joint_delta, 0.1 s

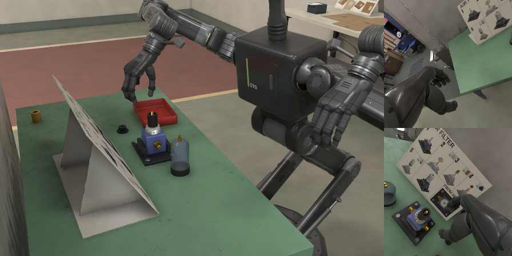R joints 131 41 -102 114 -99 73 -112, 503 -119 179, 0 -1 -100, 99 13 0, 50, tips 15 14 124, 24 79 125, 6 79 125, -10 40 66, -21 40 59. L joints 18 80 44 115 89 -108 19, 350 457 241, 0 0 -100, -100 0 0, 52, tips 15 -13 124, 21 -80 125, 4 -80 125, -12 -81 122, -28 -83 109. Torso joints 184. Base. Camera 1033 918 652, -51 -73 -45, -82 57 0

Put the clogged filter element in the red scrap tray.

R495439514484507495521499t500501500i500500500m500500500l500499501 L502503501500503500501501t501500500i500500500m500500500r500501500
